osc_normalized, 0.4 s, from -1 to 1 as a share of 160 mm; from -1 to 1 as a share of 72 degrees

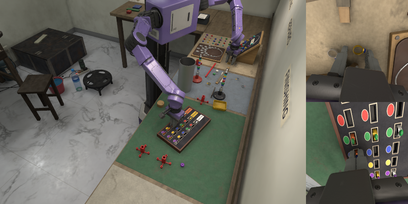R 545 -432 39, -1 0 -100, 99 13 -1, 5. L 351 364 12, 0 0 -100, -100 -8 0, 41. Base. Camera 1039 -968 930, -56 44 -70, 63 78 -1

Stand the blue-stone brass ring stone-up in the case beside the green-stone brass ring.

[-0.001, 0.000, -0.003, 0.000, 0.000, 0.000, 0.99, 0.000, 0.000, 0.000, 0.000, 0.000, 0.000, 0.14, 0.000, 0.000, 0.000]
